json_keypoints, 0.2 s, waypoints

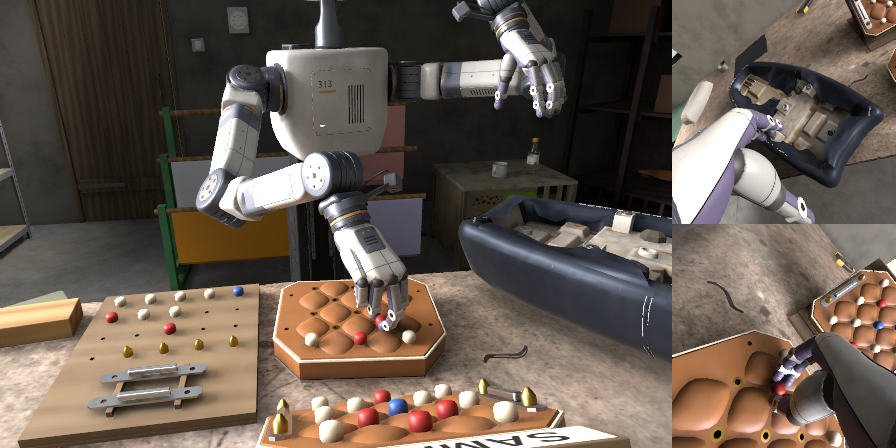R 718 -193 55, 0 0 -100, 99 17 0, 14, tips 15 31 125, 24 60 126, 6 60 126, -10 42 59, -21 40 53. L 541 188 311, 0 0 -100, -100 0 0, 96, tips 15 12 123, 21 -106 124, 4 -106 125, -13 -107 122, -28 -104 102. Base. Camera 1253 -477 436, -86 35 -36, 38 92 -2
{"right": {"points": [718.5, -192.7, 175.5, 701.5, -195.5, 55.5, 735.3, -189.6, 55.5], "thumb": [14.9, 30.6, 124.6], "index": [23.7, 59.6, 125.7], "middle": [6.2, 60.3, 125.6], "ring": [-10.0, 41.8, 59.1], "little": [-21.3, 40.4, 53.5]}, "left": {"points": [541.0, 188.5, 430.6, 483.0, 188.5, 310.6, 599.0, 188.5, 310.5], "thumb": [15.1, 12.0, 123.1], "index": [21.1, -105.7, 124.2], "middle": [4.0, -106.2, 125.3], "ring": [-12.5, -106.9, 121.5], "little": [-28.1, -104.4, 102.2]}, "base": [0.0, 0.0, 0.000]}

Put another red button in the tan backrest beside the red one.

{"right": {"points": [718.0, -193.6, 184.2, 694.0, -197.6, 64.2, 742.1, -189.3, 64.3], "thumb": [14.9, 24.5, 124.6], "index": [23.7, 69.0, 125.8], "middle": [6.3, 68.7, 125.7], "ring": [-10.0, 41.8, 61.1], "little": [-21.3, 39.9, 56.5]}, "left": {"points": [541.2, 188.7, 430.4, 483.1, 188.6, 310.5, 599.1, 188.7, 310.4]}}
